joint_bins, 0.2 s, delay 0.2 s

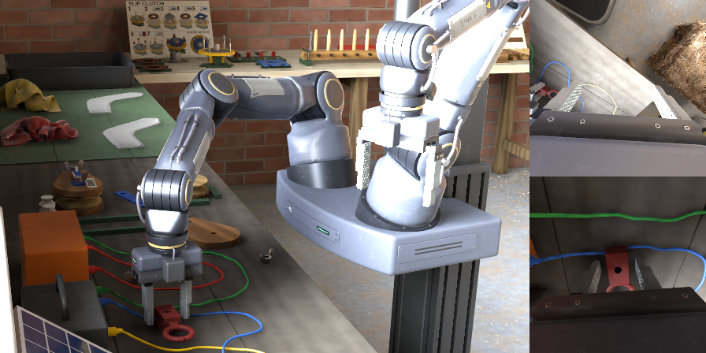R joints -24 90 32 39 -54 73 -35, 548 169 25, 0 0 -100, -100 2 0, 54. L joints 7 -14 -18 114 -24 72 4, 260 402 286, 0 0 -100, -39 92 0, 110. Torso joints 524. Base. Camera 1042 1470 695, -44 -85 -29, -89 45 3

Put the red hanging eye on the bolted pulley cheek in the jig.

128 128 128 127 128 128 128 32 128 128 128 128 128 128 128 255 128 128 128 128
